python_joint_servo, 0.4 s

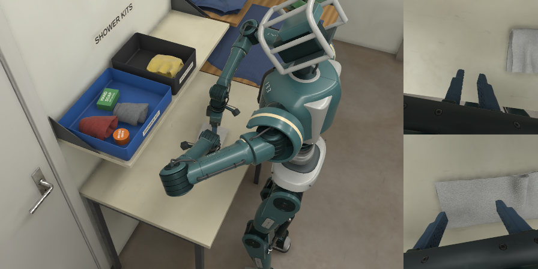R joints 76 29 -114 108 -114 65 -106, 362 -90 866, 3 1 -100, -23 97 1, 84. L joints 85 51 -123 134 -130 68 -89, 307 187 916, 17 0 -99, -6 -100 -1, 24. Torso joints 501. Base. Camera -107 1062 2255, 28 -59 -76, -91 -41 -1
right.servo_j([1.333, 0.506, -1.981, 1.887, -1.995, 1.139, -1.856])
right.gripper.move(0.084)
left.servo_j([1.489, 0.887, -2.146, 2.341, -2.263, 1.180, -1.553])
left.gripper.move(0.024)
torso.move(0.501)
base.move(0.000, 0.000, 0.000)

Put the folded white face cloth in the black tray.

right.servo_j([1.232, 0.317, -1.953, 1.645, -1.961, 1.128, -1.801])
left.servo_j([1.542, 1.058, -2.153, 2.344, -2.180, 1.149, -1.641])
